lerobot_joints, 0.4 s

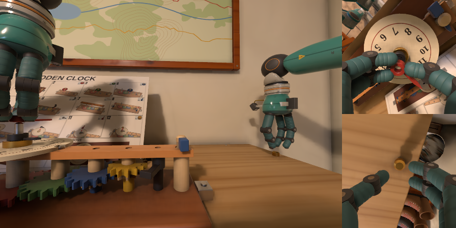R joints 90 73 -70 82 -83 93 -75, 528 -354 41, 0 0 -100, 25 -97 0, 25, tips 0 -22 146, 12 21 147, -12 21 147. L joints 95 72 -56 115 113 -103 -69, 375 203 114, -8 -3 -100, 73 68 -8, 9, tips 0 15 129, 12 -10 131, -12 -13 131. Torso joints 474. Base. Camera 197 -6 123, 100 -6 2, -6 -100 0
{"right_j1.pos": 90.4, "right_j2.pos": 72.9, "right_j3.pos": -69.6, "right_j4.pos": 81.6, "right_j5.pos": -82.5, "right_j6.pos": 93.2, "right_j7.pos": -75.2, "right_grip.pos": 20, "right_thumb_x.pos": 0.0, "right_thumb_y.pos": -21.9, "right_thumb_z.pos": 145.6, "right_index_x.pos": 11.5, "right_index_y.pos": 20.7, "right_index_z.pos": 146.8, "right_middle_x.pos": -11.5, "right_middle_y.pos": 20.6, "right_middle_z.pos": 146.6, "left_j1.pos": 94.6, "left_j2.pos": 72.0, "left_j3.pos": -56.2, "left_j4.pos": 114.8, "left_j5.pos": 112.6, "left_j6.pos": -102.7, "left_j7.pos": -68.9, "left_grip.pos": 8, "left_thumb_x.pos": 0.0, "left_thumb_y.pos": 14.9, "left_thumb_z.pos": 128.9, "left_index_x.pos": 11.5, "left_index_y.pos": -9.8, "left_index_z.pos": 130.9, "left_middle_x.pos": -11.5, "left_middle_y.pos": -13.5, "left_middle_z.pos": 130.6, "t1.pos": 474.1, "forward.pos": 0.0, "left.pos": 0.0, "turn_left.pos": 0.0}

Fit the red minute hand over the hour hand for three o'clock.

{"right_j1.pos": 90.4, "right_j2.pos": 72.9, "right_j3.pos": -69.6, "right_j4.pos": 81.5, "right_j5.pos": -82.5, "right_j6.pos": 93.2, "right_j7.pos": -75.2, "right_grip.pos": 20, "right_thumb_x.pos": 0.0, "right_thumb_y.pos": -22.5, "right_thumb_z.pos": 145.4, "right_index_x.pos": 11.5, "right_index_y.pos": 20.5, "right_index_z.pos": 146.4, "right_middle_x.pos": -11.5, "right_middle_y.pos": 20.9, "right_middle_z.pos": 146.6, "left_j1.pos": 93.6, "left_j2.pos": 72.0, "left_j3.pos": -56.4, "left_j4.pos": 115.5, "left_j5.pos": 111.8, "left_j6.pos": -102.0, "left_j7.pos": -69.3, "left_grip.pos": 0, "left_thumb_x.pos": 0.0, "left_thumb_y.pos": 12.9, "left_thumb_z.pos": 128.9, "left_index_x.pos": 11.5, "left_index_y.pos": -8.8, "left_index_z.pos": 129.9, "left_middle_x.pos": -11.5, "left_middle_y.pos": -8.6, "left_middle_z.pos": 127.8, "t1.pos": 474.1, "forward.pos": 0.0, "left.pos": 0.0, "turn_left.pos": 0.0}
